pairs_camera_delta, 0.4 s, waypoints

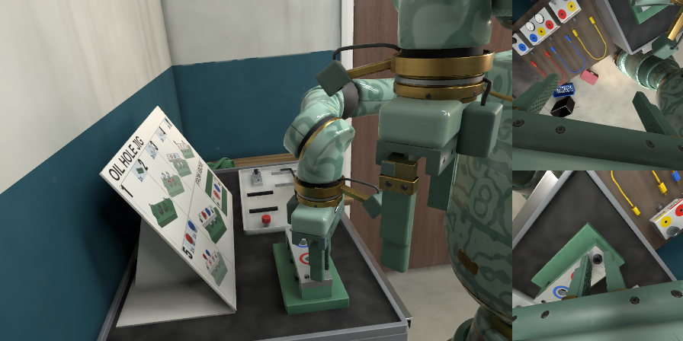R 99 149 546, 8 92 39, -43 38 -82, 19. L 153 48 329, 8 92 39, 65 -34 68, 110. Base. Camera 1388, -9 -92 -39

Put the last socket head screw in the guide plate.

R: position x=+1 y=-2 z=+0 rotation rx=+0.0 ry=-0.4 rz=-0.3 grip=+8 | L: position x=+0 y=+0 z=+0 | base forward=+0 left=+0 turn_left=+0.0
